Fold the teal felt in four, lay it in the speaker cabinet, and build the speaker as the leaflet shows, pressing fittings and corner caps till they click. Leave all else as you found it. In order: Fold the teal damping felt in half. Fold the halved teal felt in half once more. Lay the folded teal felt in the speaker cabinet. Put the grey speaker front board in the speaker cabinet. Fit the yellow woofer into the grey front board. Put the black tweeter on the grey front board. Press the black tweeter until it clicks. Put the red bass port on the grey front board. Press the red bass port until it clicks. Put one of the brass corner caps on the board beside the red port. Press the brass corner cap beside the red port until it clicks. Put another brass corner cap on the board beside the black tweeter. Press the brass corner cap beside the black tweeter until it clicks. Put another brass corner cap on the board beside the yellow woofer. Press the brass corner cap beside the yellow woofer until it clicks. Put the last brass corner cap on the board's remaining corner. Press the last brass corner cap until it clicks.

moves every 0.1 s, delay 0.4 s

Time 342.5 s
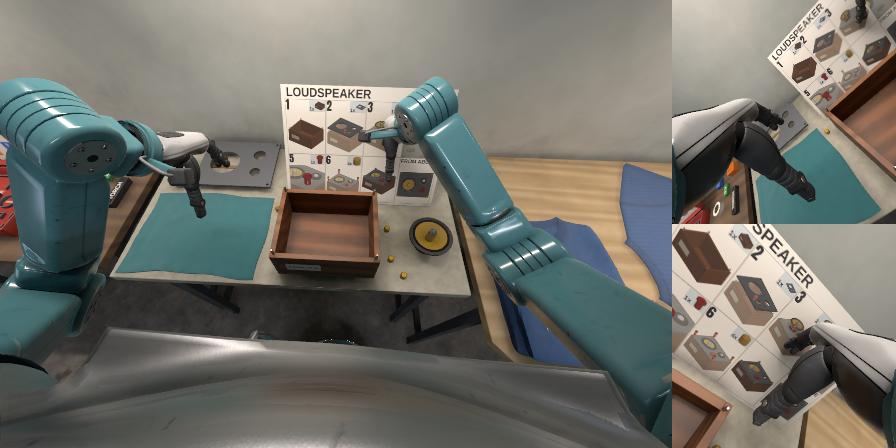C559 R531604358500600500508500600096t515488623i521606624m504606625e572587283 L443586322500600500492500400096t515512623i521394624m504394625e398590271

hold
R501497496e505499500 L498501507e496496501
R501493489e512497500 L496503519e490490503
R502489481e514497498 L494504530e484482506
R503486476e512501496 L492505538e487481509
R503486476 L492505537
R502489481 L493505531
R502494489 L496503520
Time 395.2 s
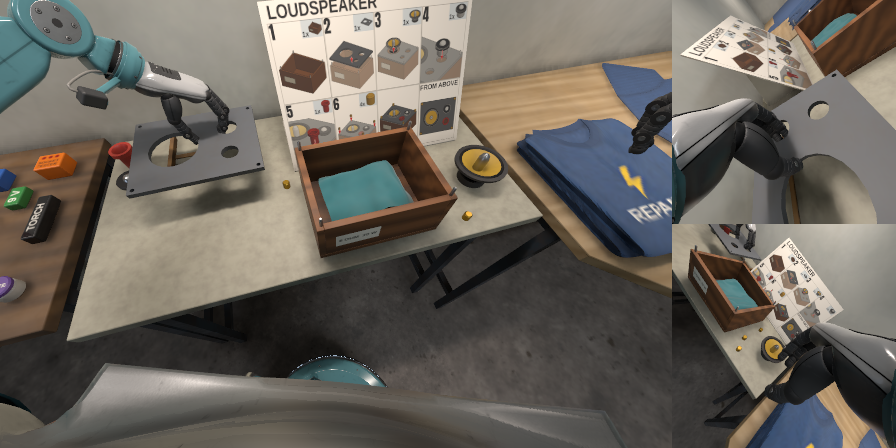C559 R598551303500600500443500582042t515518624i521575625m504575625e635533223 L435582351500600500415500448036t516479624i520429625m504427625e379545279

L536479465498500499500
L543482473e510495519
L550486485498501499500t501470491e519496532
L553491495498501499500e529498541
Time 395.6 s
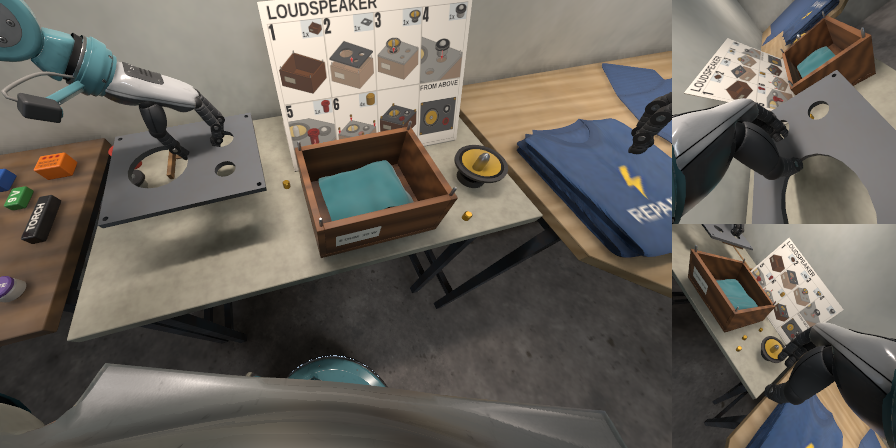C559 R598551303500600500443500582042t515518624i521575625m504575625e635533223 L443571328501600498415500447036t516479624i520429625m504427625e373540269

L554495504e537500544
L554497511499500499500e541500542
L554498514e544499538
L554499515499500499500e546498534
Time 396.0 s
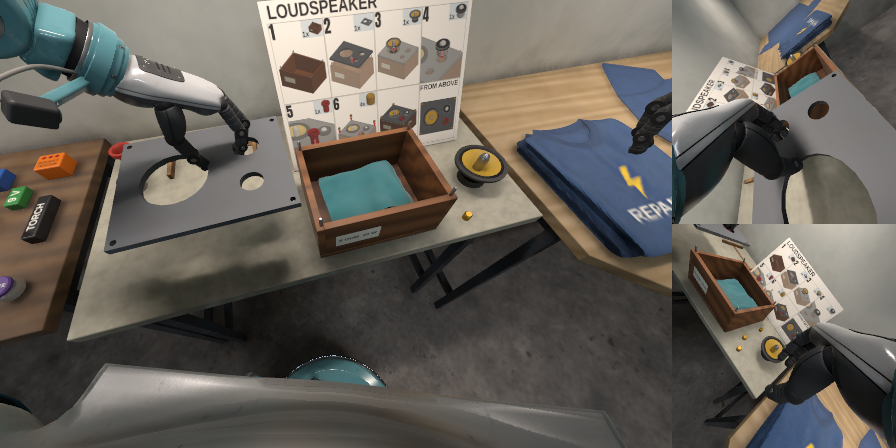C559 R598551303500600500443500582042t515518624i521575625m504575625e635533223 L462564318502600496415500448036t516479624i520429625m504427625e380539281

L554500515
L554500515
L553499516500500499500
L551500515
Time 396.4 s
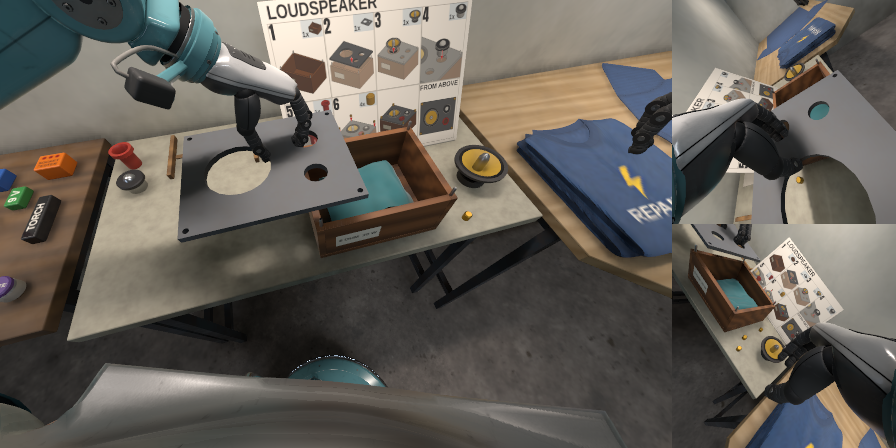C559 R598551303500600500443500582042t515518624i521575625m504575625e635533223 L485563323502600495415499448036t515479624i520429625m504427625e399538298

L542505513500500499500
L531510509
L516516505
L505518502
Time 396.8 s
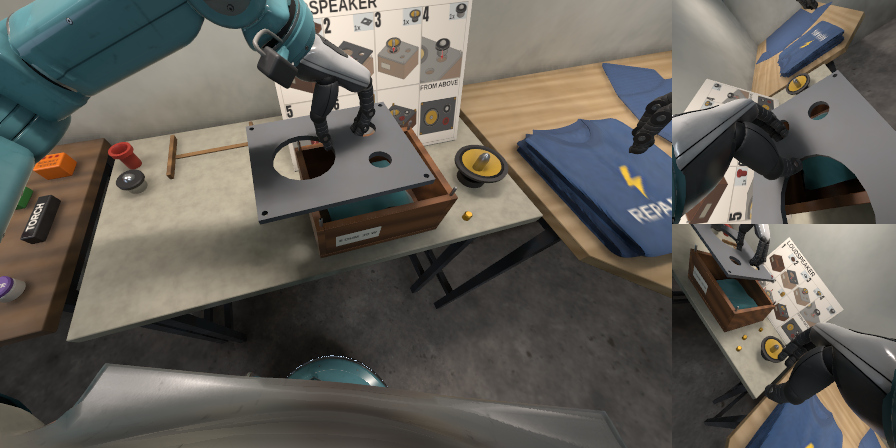C559 R598551303500600500443500582042t515518624i521575625m504575625e635533223 L505563328503600493415499448036t515479624i520429625m504427625e415537306

L500513501
Le497500499
hold
hold
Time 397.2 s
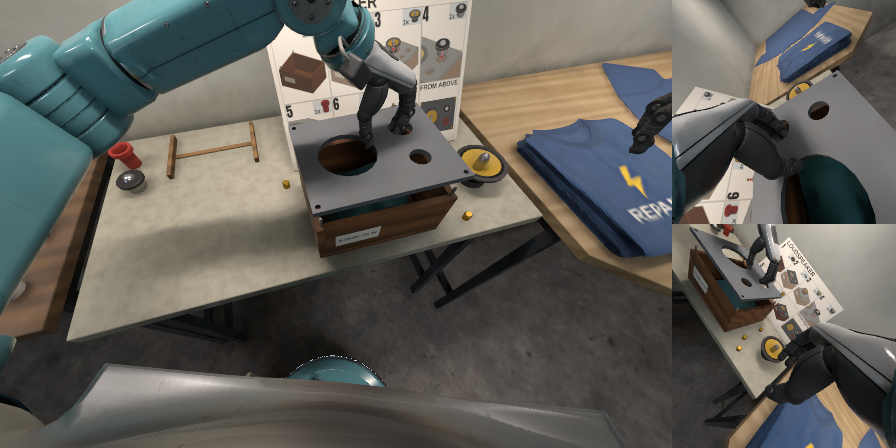C559 R598551303500600500443500582042t515518624i521575625m504575625e635533223 L519569332503600493415499448036t515479624i520429625m504427625e428540308

hold
hold
L500501501500500501500
L501503502501501502500
